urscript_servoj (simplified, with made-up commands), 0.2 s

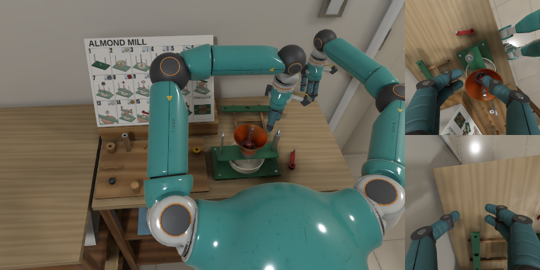R joints 115 62 -78 62 98 -92 -150, 644 -293 97, 0 0 -100, -100 7 0, 46, tips 0 -32 146, 12 31 147, -12 30 147. L joints 147 35 -84 94 -61 86 -120, 408 -81 211, 4 -2 -100, -88 48 -4, 34, tips 0 26 146, 12 -25 147, -12 -25 147. Torso joints 369. Base. Camera -191 207 890, 63 -8 -77, -9 -100 2
right: servoj([2.0152, 1.0835, -1.3669, 1.0905, 1.7145, -1.6144, -2.6156])
right: rq_move(162)
right: set_thumb([0.000, -0.032, 0.146])
right: set_index([0.012, 0.031, 0.147])
right: set_middle([-0.012, 0.030, 0.147])
left: servoj([2.5661, 0.6118, -1.4646, 1.6339, -1.0714, 1.5006, -2.0923])
left: rq_move(186)
left: set_thumb([0.000, 0.026, 0.146])
left: set_index([0.012, -0.025, 0.147])
left: set_middle([-0.012, -0.025, 0.147])
set_torso([0.369])
set_base([0.000, 0.000, 0.0000])

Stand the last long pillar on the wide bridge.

right: rq_move(161)
right: set_thumb([0.000, -0.033, 0.145])
right: set_middle([-0.012, 0.031, 0.147])
left: servoj([2.5661, 0.7530, -1.4584, 1.7148, -1.0483, 1.5426, -2.0838])
left: rq_move(185)
left: set_index([0.012, -0.026, 0.147])
